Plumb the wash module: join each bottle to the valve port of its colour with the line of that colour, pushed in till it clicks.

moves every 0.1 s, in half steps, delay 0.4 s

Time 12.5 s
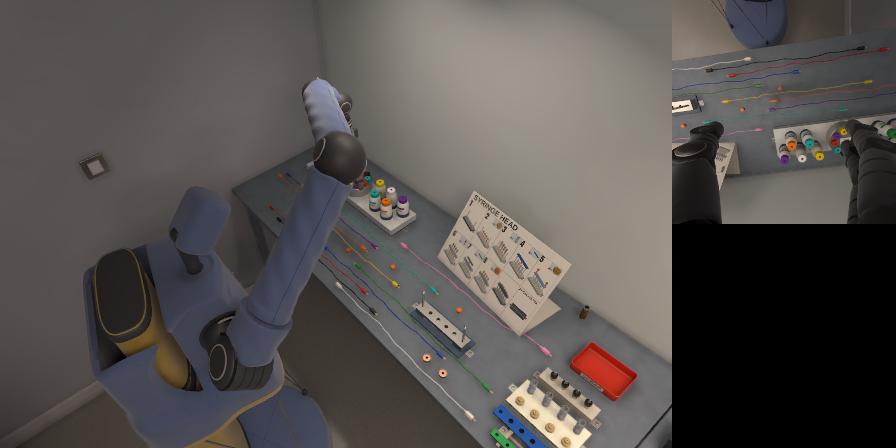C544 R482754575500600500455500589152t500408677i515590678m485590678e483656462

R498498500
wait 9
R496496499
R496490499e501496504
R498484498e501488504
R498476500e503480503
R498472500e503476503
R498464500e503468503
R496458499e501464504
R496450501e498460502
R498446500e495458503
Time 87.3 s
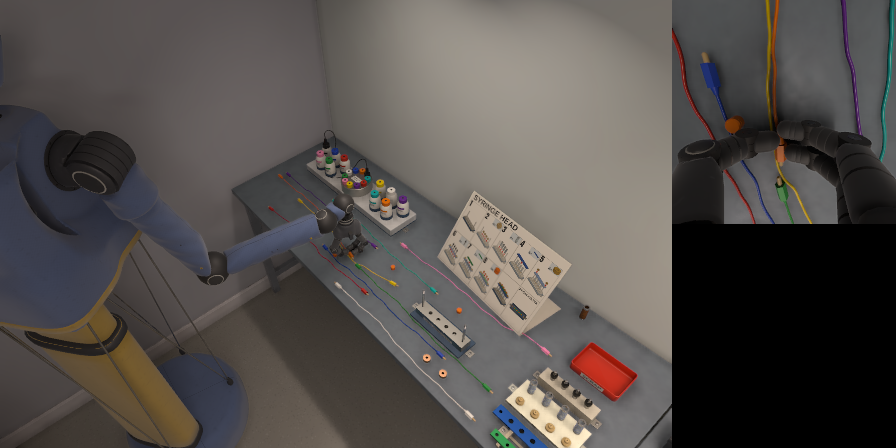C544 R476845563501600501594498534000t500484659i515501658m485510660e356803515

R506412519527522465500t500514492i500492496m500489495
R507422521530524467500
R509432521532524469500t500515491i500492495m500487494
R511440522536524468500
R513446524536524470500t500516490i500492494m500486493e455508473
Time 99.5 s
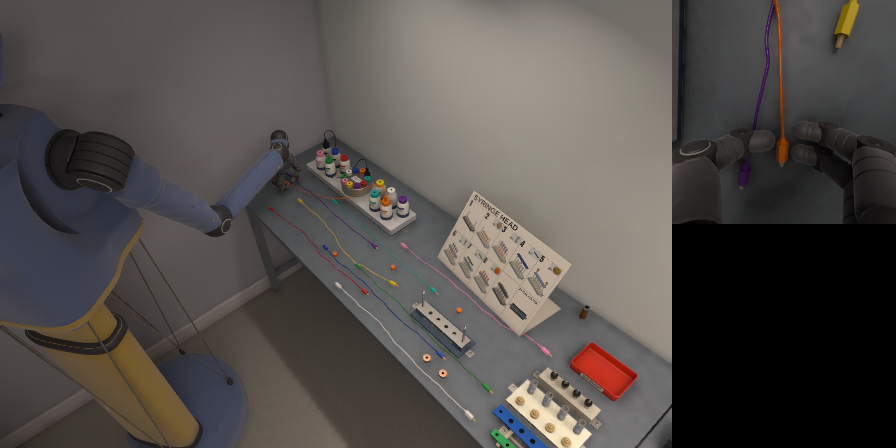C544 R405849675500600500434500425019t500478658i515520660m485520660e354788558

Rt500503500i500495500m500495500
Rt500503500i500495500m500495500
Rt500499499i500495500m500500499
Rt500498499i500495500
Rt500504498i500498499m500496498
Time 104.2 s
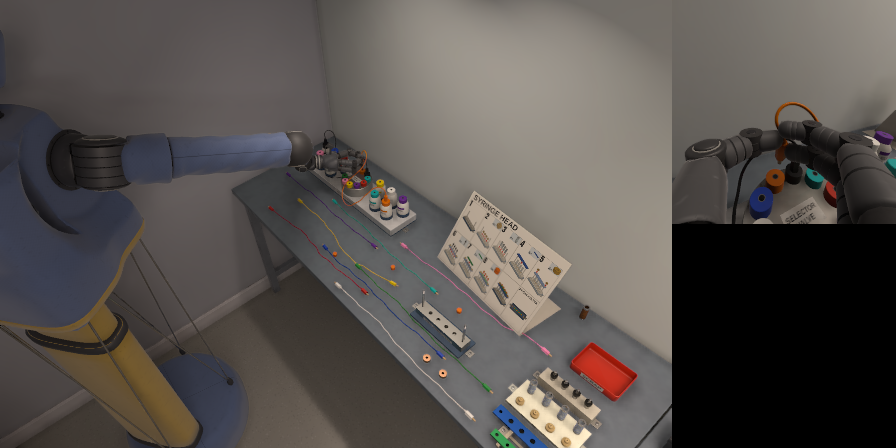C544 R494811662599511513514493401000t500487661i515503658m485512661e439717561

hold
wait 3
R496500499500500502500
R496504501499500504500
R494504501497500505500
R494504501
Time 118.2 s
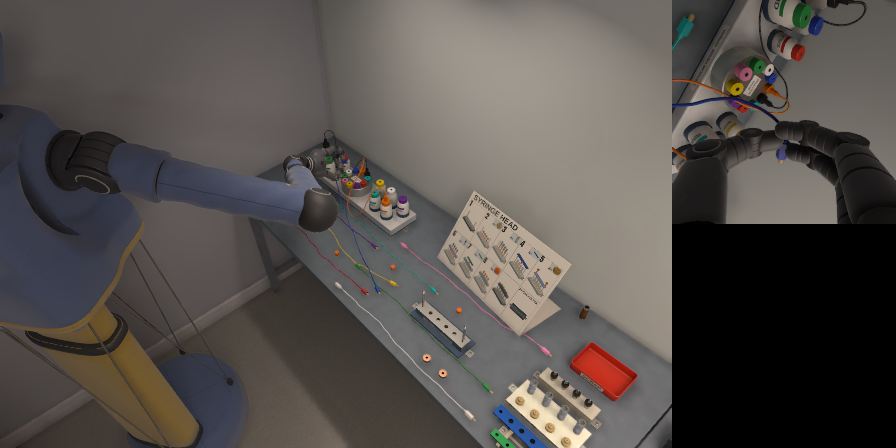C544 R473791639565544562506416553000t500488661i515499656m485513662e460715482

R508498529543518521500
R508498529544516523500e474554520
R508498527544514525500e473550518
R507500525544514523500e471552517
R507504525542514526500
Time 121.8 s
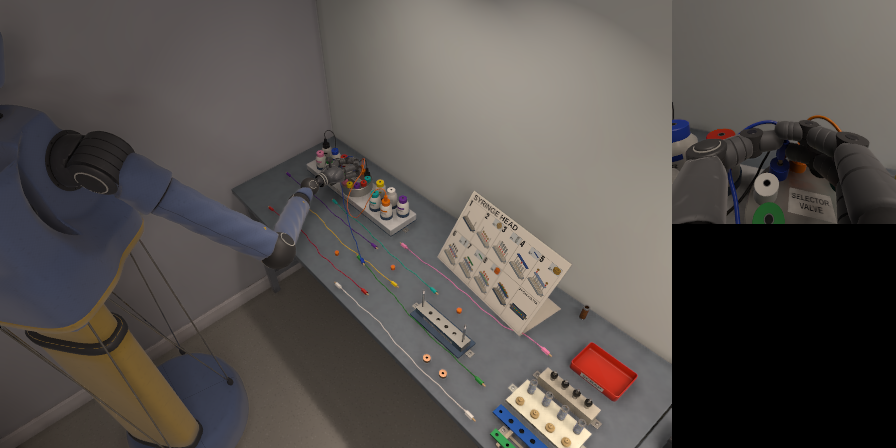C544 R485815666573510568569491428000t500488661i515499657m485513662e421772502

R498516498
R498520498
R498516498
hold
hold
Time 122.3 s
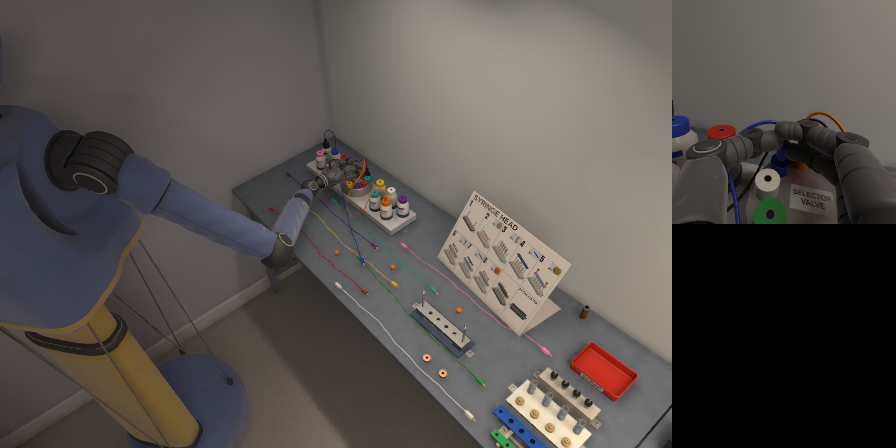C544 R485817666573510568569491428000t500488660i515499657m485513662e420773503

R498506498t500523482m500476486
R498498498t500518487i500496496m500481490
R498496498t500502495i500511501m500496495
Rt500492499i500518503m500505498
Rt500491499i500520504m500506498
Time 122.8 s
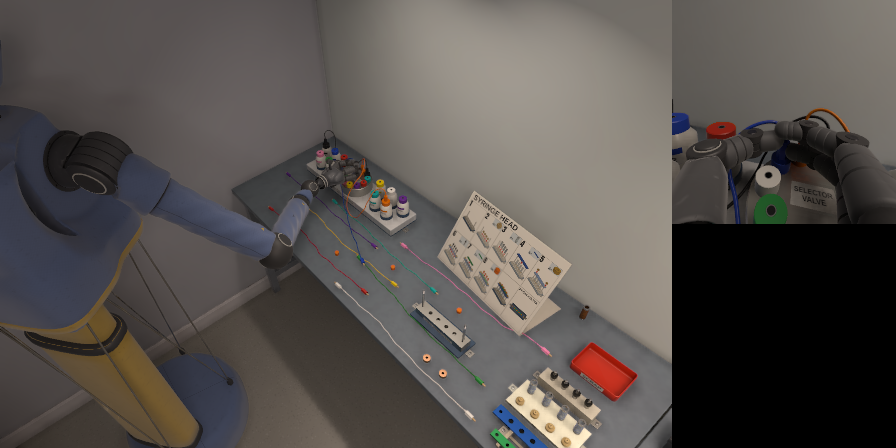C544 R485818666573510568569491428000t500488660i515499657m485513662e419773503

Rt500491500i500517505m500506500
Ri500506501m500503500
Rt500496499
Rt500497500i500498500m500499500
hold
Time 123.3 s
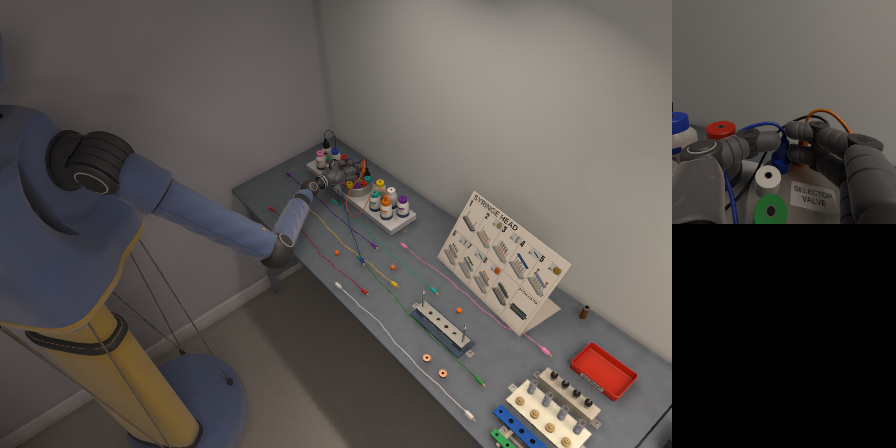C544 R485818666573511568569491428013t500482659i515516659m485517660e420773503

Rt500499501i500499500
Rt500500501
hold
Rt500500501
R495496497t500498501i500501500m500502500
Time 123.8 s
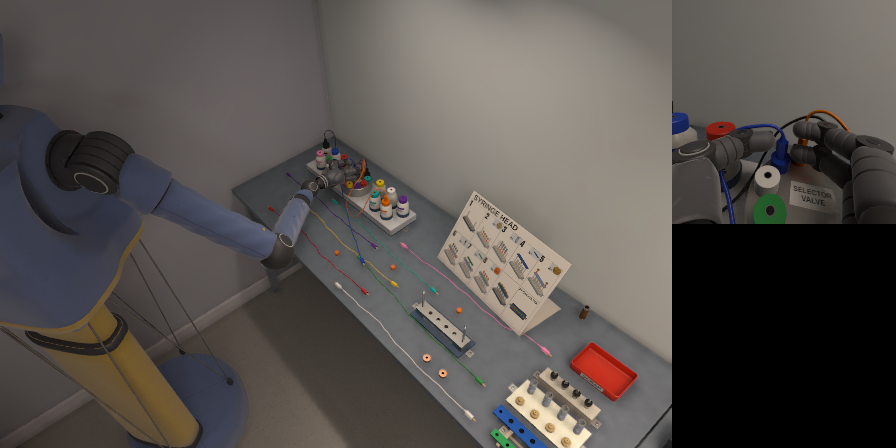C544 R485818666573511568569491428018t500478658i515519660m485518660e420773503

R485490489505498503500t500498501
R476482474508498509500e509494467
R466476448502496518500e530476430
R461472423491492524500e551452395
R464472401479490527500t500501500e571422376
R473478393469488525500e583394380
R484486395461484521500e584376394
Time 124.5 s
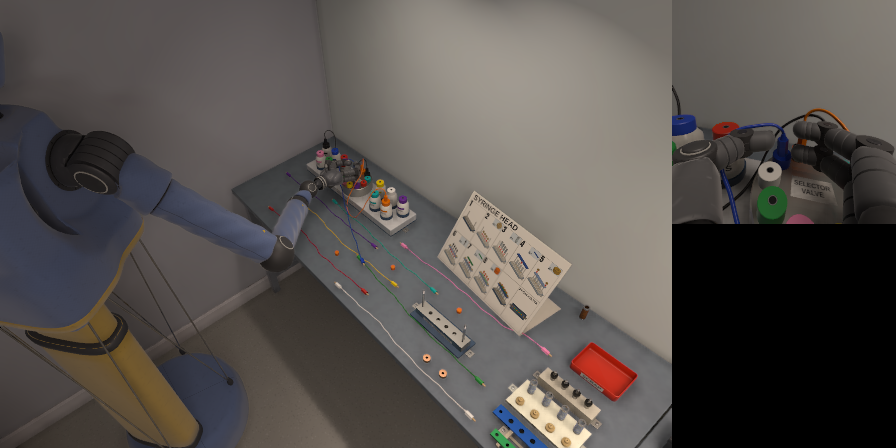C544 R482816662571512569570497429019t500478659i515520660m485520660e423771494

R490490398459482519500e581366411
R497494398459482517500e577358430
R502496395456480516500e573348449
R506500403458478513500e561356470
R506502413461480510500e536402476
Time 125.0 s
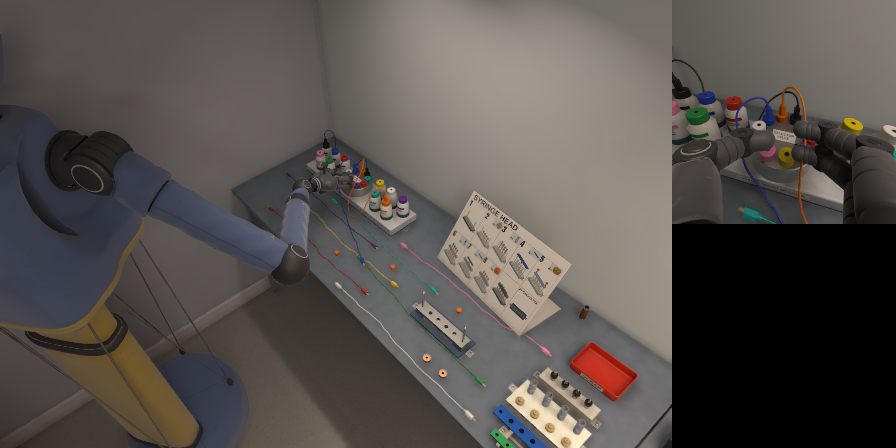C544 R474812635558544569578496437019t500478659i515520660m485520660e443744464

R506502415463480510500e510452469
R510506406462476512500e503466467
R515510401460472513500e505466474
R517514398459470511500e495490478
R517516398459470511500e492504483
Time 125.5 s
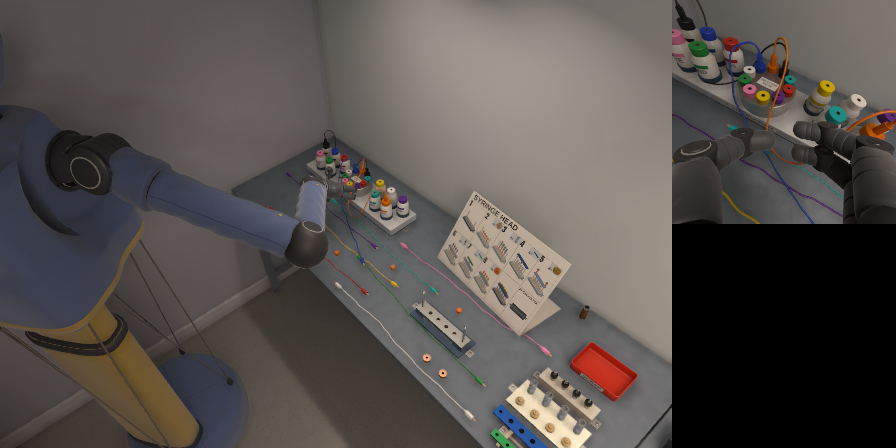C544 R474814610540571557589486456019t500478659i515520660m485520660e455714453

R517520400462470512500
R522524401464468512500
R522528405464468512500
R523534407466468512500
R525538415467468509500
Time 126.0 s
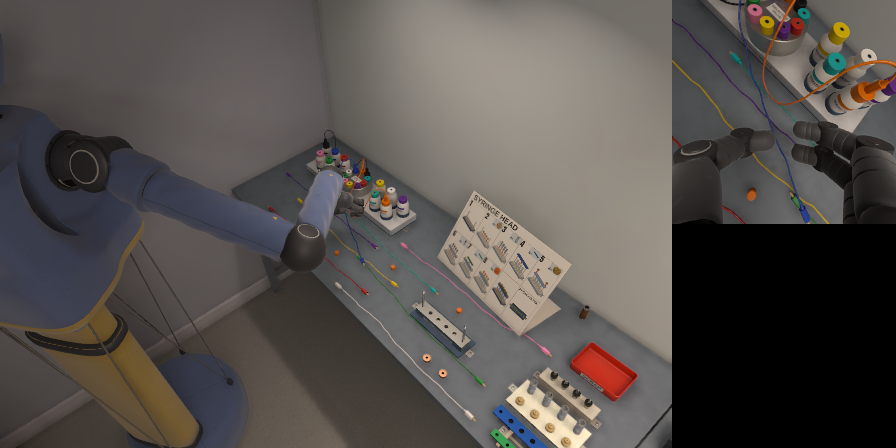C544 R478818584519591537598485487019t500478659i515520660m485520660e455708446

R521540428471472508500
R519534447478480505500
R514532460484486503500e497540523
R509528476488492503500
R503524487492496500500
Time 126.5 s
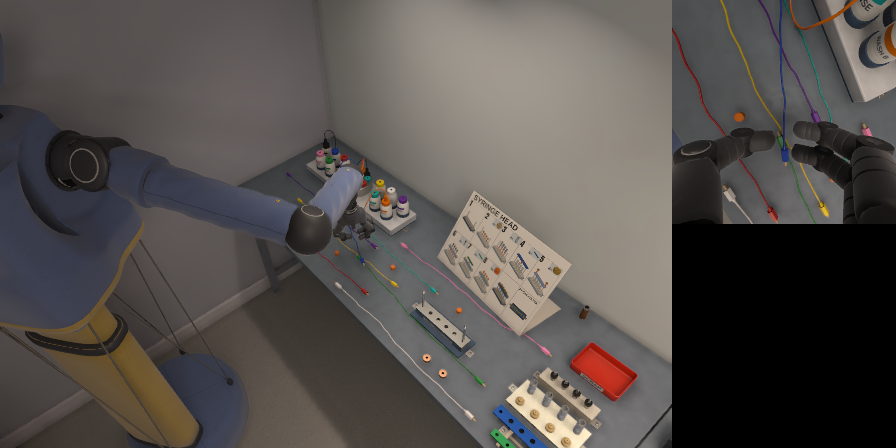C544 R484829559503599512598495521019t500478659i515520660m485520660e461696455

R501512496
hold
hold
hold
hold
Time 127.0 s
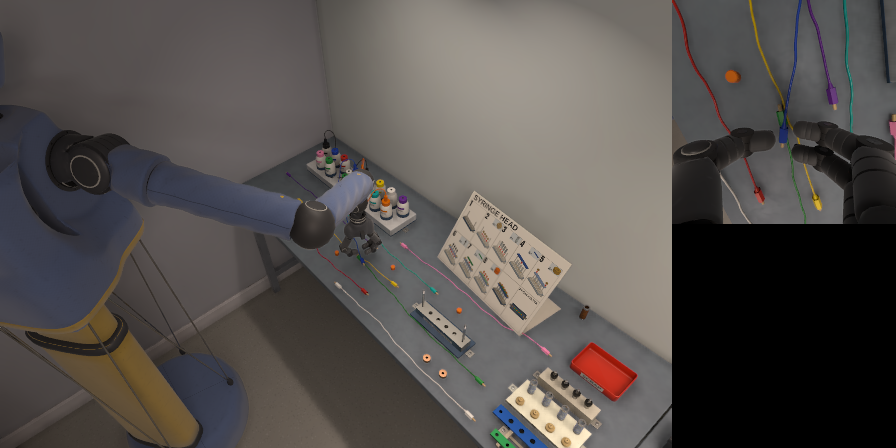C544 R487838552499600500595500530019t500478659i515520660m485520660e460703458

R495510503500502500500
R493524506500504500500
R493530506500504500500
R498524502500504498500
R496518499
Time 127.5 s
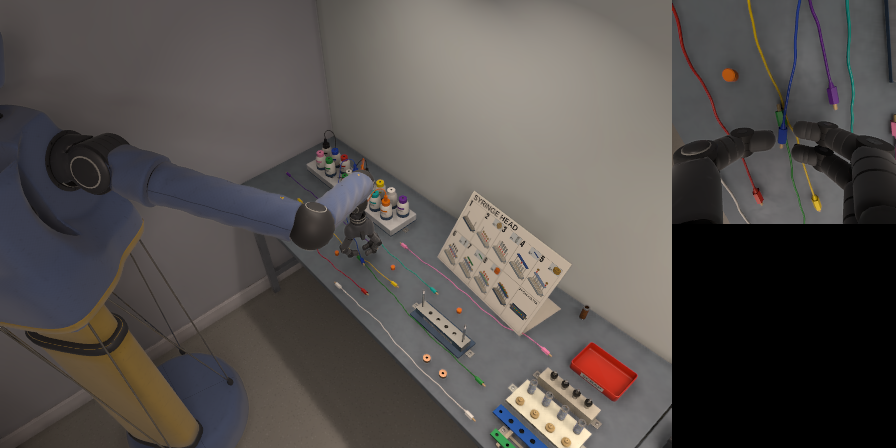C544 R487838552500600500595500530019t500478659i515520660m485520660e459705459

R497510497
R498502498
hold
hold
Rt500505500i500495500m500495500
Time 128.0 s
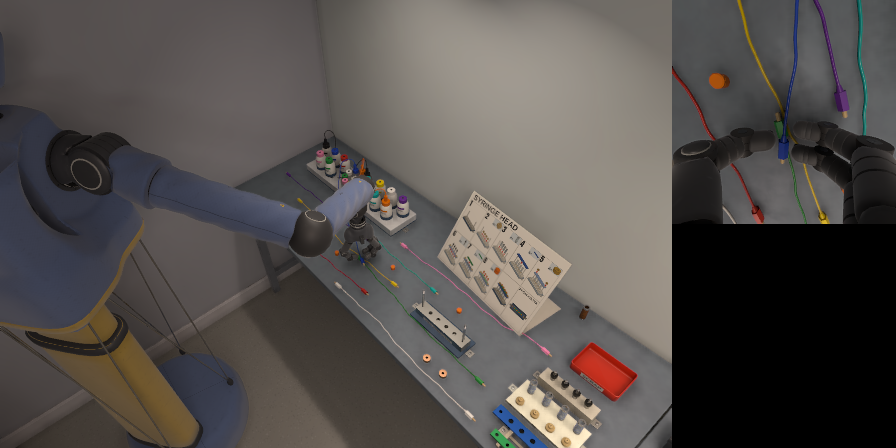C544 R487846553500600499596500527019t500478659i515520660m485520660e457712460

hold
Rt500505500i500495500m500495500
Rt500504500i500495500m500495500
Rt500503500i500495500m500495500
Rt500504500i500495500m500495500
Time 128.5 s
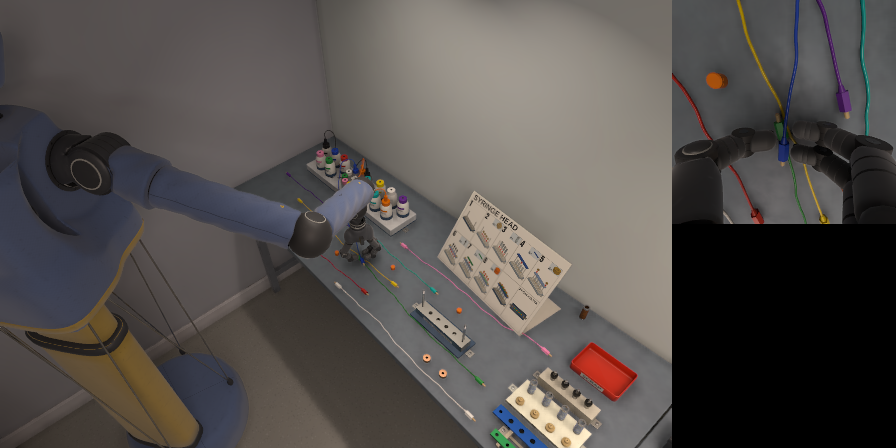C544 R487846553500600499596500527012t500482659i515516660m485517660e457712460

Rt500504500i500495500m500495500
Rt500504500i500496500m500495500
Rt500505500i500495500m500500499
Rt500505499i500495500m500500499
Rt500503499
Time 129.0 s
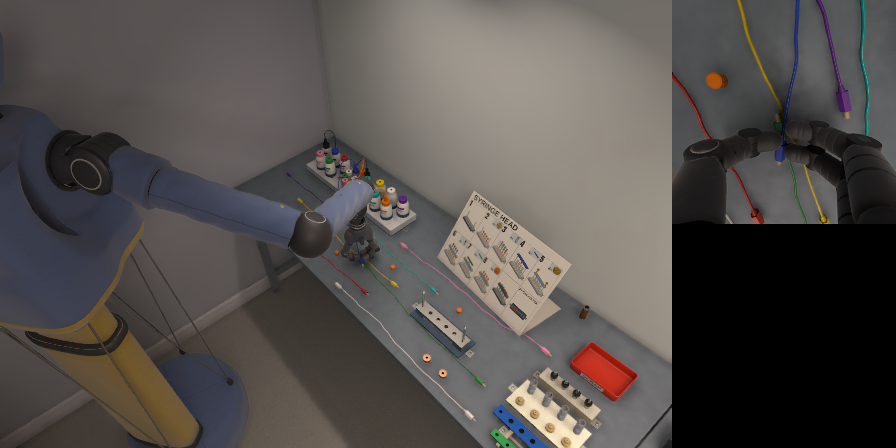C544 R487846553500600499596500527000t500488659i515509660m485511661e457712460

Rt500502498i500498498m500495498
Rt500504497i500496497m500493497
Rt500506496m500492497
R498498498i500496497
hold
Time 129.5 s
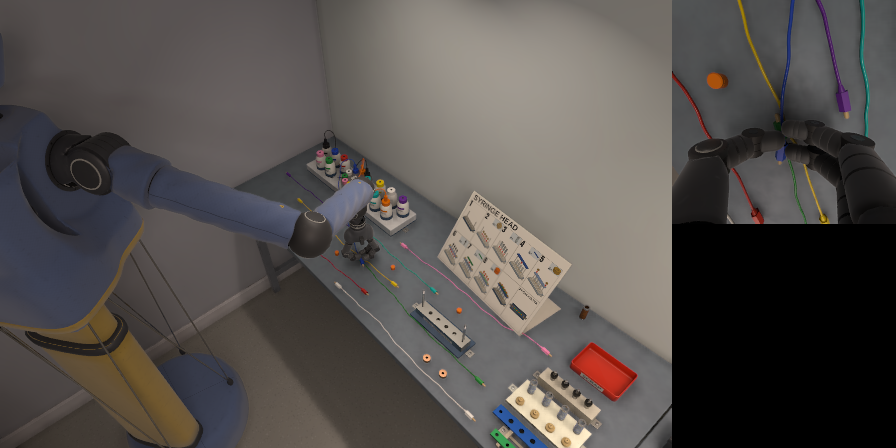C544 R487846553500600500596500527000t500489660i515506661m485512661e457712460

hold
R506496499
R516496499
R524496499
R531498500
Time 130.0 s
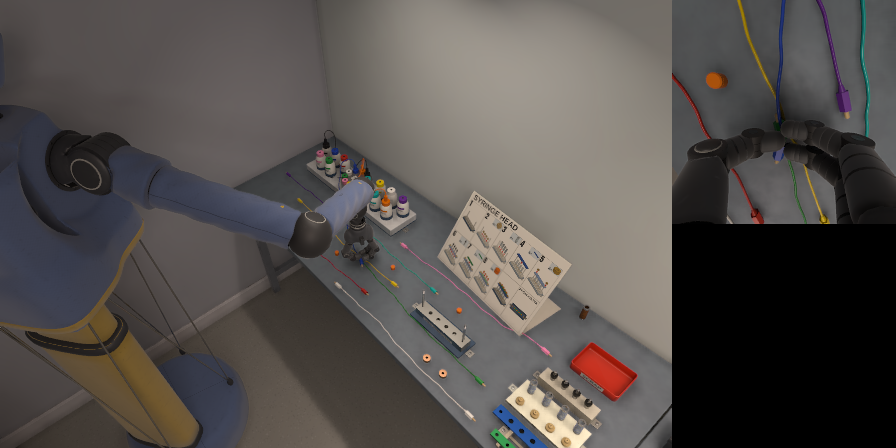C544 R487846553500600499596500527000t500490659i515505660m485511662e457713460

R535498499
R535496499
R526494498
R518494498502500500500t500505497
R510496498t500501498i500501499m500497497
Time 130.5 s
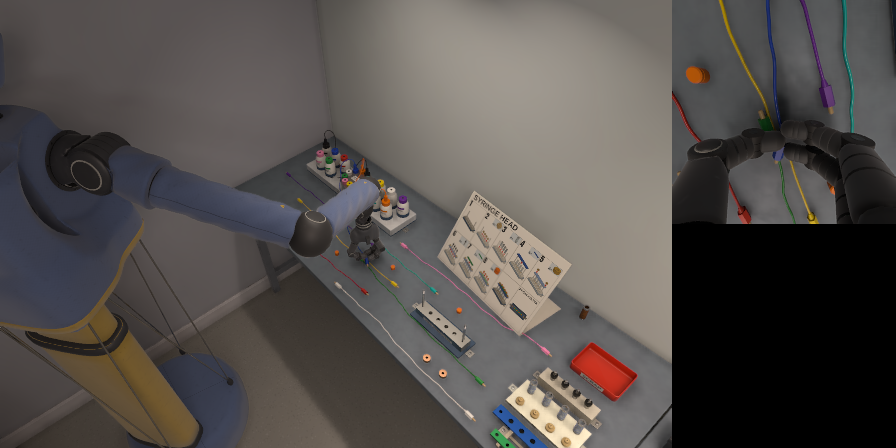C544 R494846554500600500596500527000t500490659i515505660m485511662e457714462

Rt500494499i500509500m500504498
Rt500489500i500514500m500509498
Rt500489500i500513500m500510499
Rt500494500i500507500m500506500
Rt500498500
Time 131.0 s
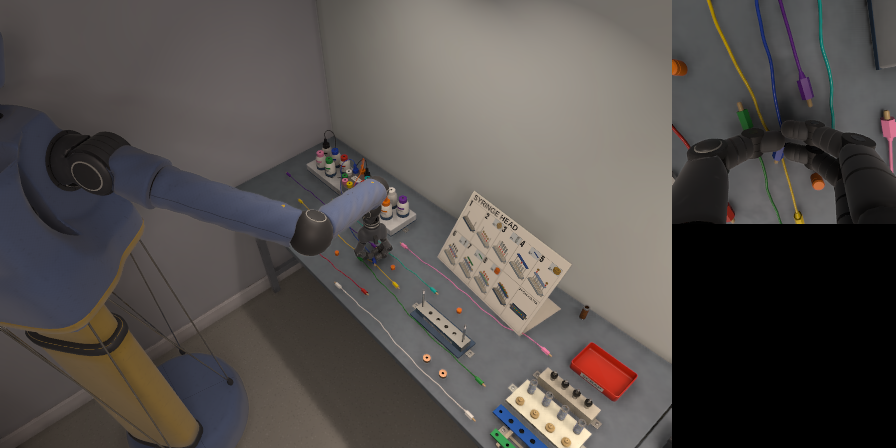C544 R499846554500600500596500527002t500487658i515510659m485512660e457714464

hold
R498494498
hold
R498492498
R497482497
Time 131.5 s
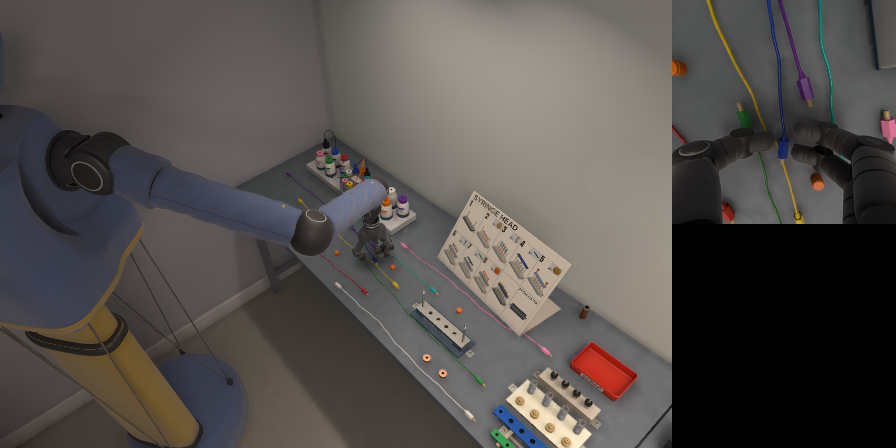C544 R499846554500600500596500527019t500478658i515520660m485520660e457714464

R497472497
R497468497
R498470498
R498480500
R498492498
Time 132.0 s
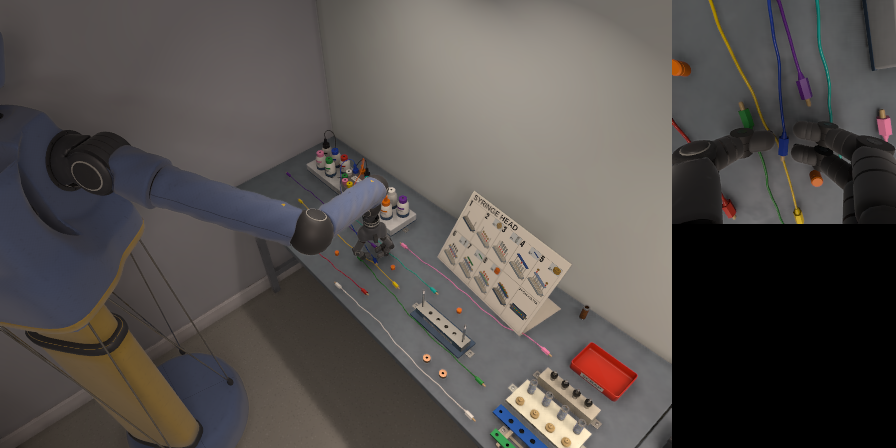C544 R499843554500600500596500527019t500478658i515520660m485520660e458712463

hold
hold
hold
hold
hold
R497496497
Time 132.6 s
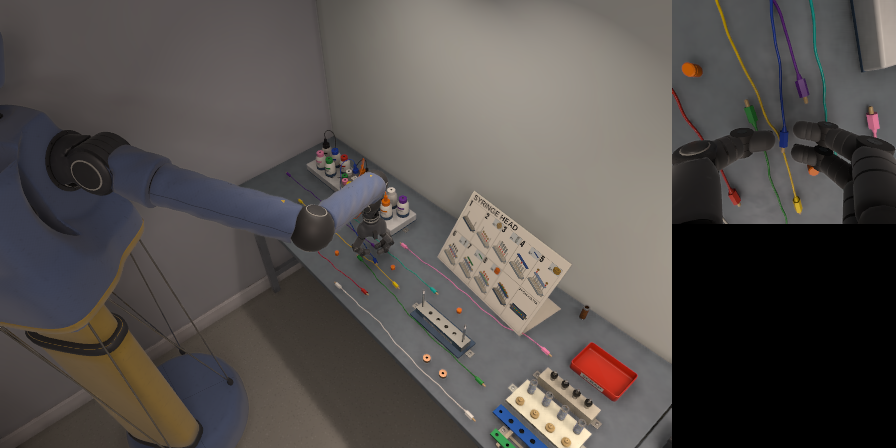C544 R499840554500600500596500527019t500478658i515520660m485520660e459709462

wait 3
R500510498
R500524498500502500500
R500530498
R500526498
R497520497
R498510498500500498500
hold
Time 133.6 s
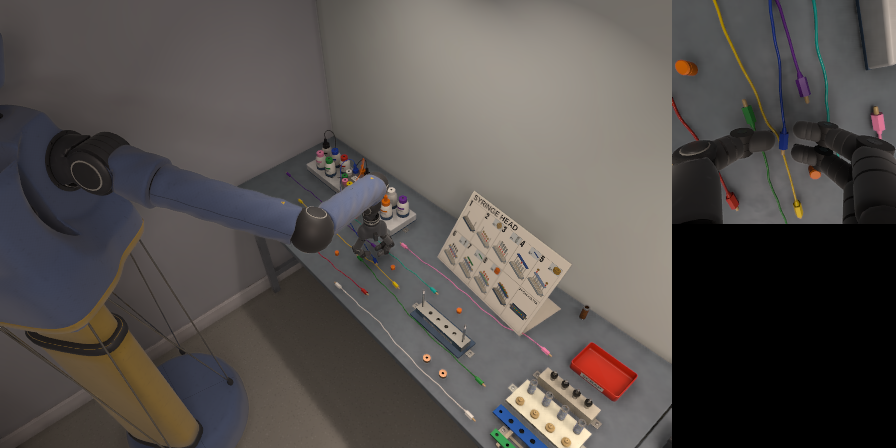C544 R500844553500600500596500526019t500478658i515520660m485520660e458713463

hold
Rt500505500i500496500m500496500
Rt500506500m500495500
Rt500505500i500496500m500495500
Rt500504500i500496500m500495500
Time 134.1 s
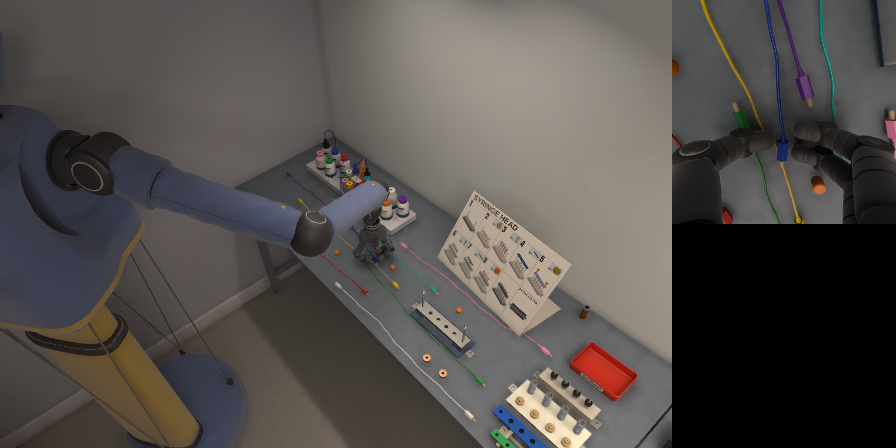C544 R500848553500600500596500526019t500478658i515520660m485520660e457716464

Rt500503500i500496500m500495500
Rt500498500i500496500m500501500
Ri500496501m500501500
Ri500496501
Ri500495500
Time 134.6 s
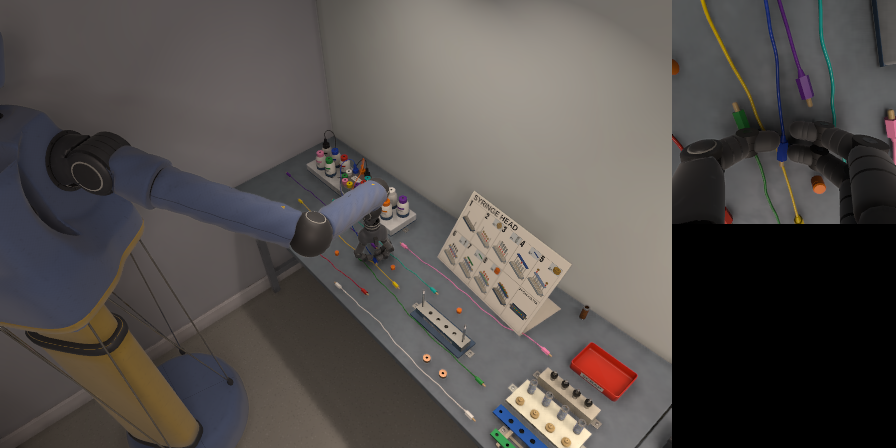C544 R500848553500600500596500526007t500484659i515514660m485514660e457716464

Rt500503499i500500499m500498499
Rt500504500i500498500m500496500
Rt500505500m500495500
Rt500501500i500499500m500500499
Rt500502498i500499499m500498498
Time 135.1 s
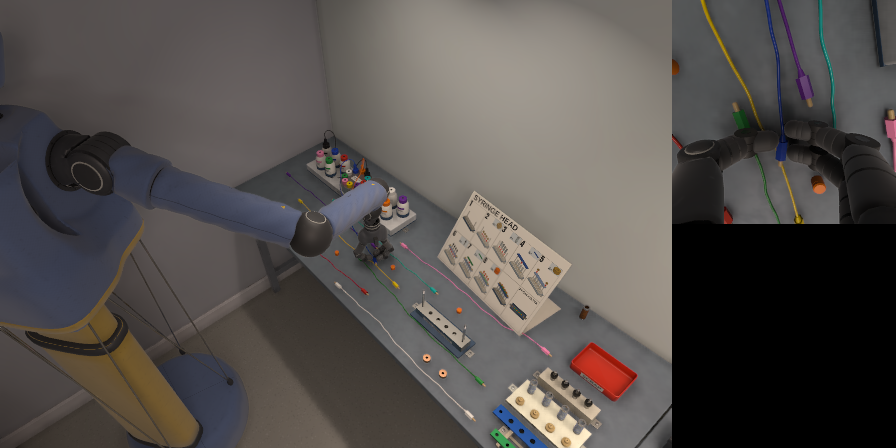C544 R500848553500600500596500526006t500482659i515508660m485514660e457716464

Rt500504497i500498498m500497497
Rt500504497i500498498m500496498
Rt500505497i500497498m500495498
Ri500498499
hold
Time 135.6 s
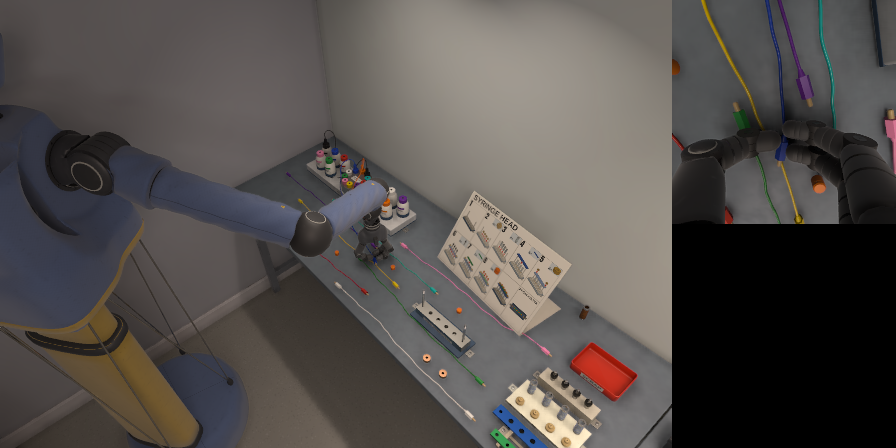C544 R500848553500600500596500526003t500485659i515507659m485513660e457716464

hold
R504496499
R511496502
R519498504
R524498505
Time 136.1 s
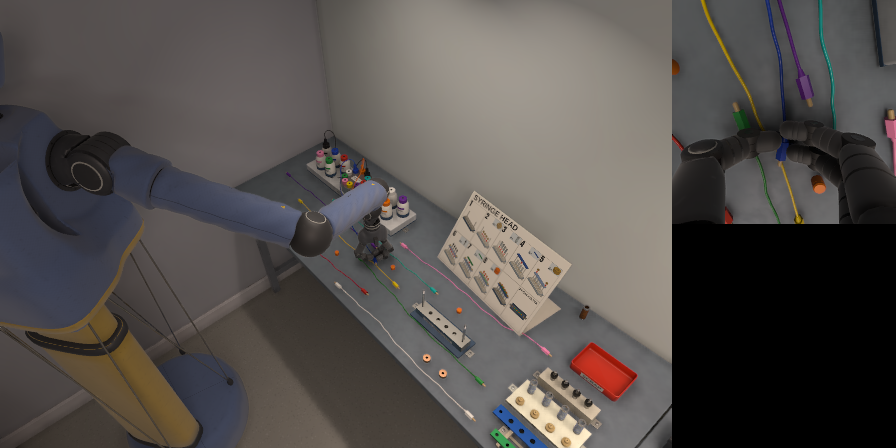C544 R500848553500600500596500526001t500486658i515504658m485514660e457716464

R522496506
R515496503t500503498m500495498
R506496501t500501499m500498499
Rt500499500i500501500m500501500
Rt500498500i500502500m500502500
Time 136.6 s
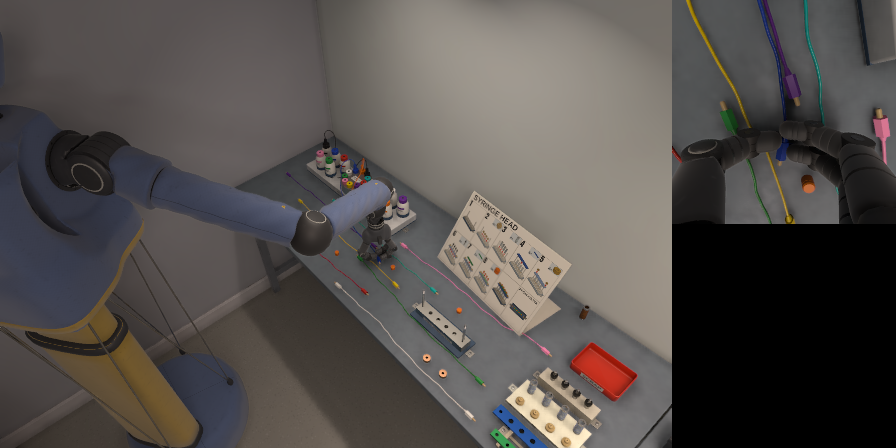C544 R504848555500600500596500526001t500486658i515504658m485514660e457718468

Rt500496500i500504500m500504500
Rt500495500i500508500m500506500
Rt500495500i500513501
Ri500511502
Rm500501500
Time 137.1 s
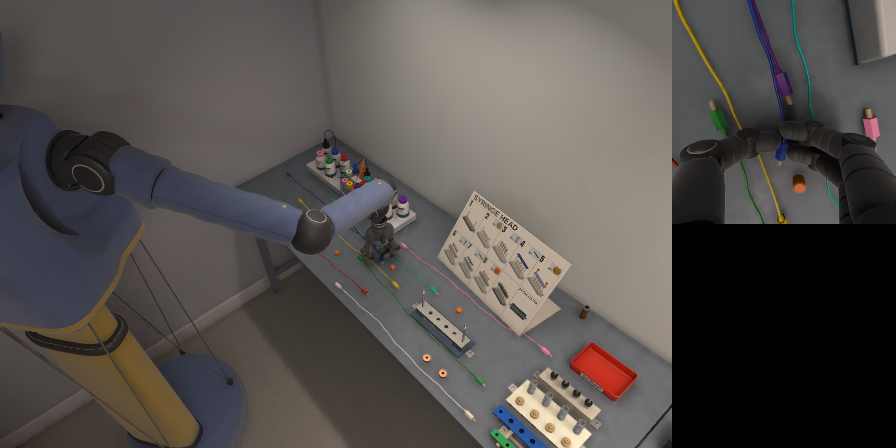C544 R506848555500600500596500526005t500483658i515506658m485516660e457718468

Ri500503501
hold
R498494498
R498490498
R498482498
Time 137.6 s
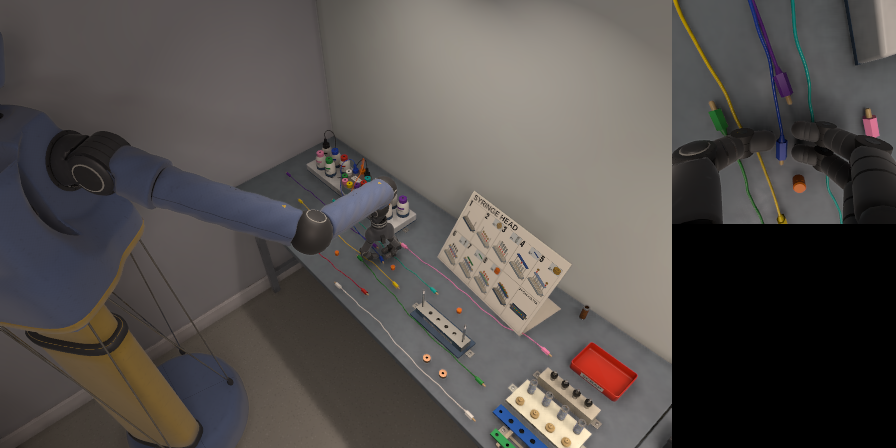C544 R506848555500600500596500526019t500478658i515519659m485520660e457718468

R498474498
R498468498
R497470497
R497480497
hold
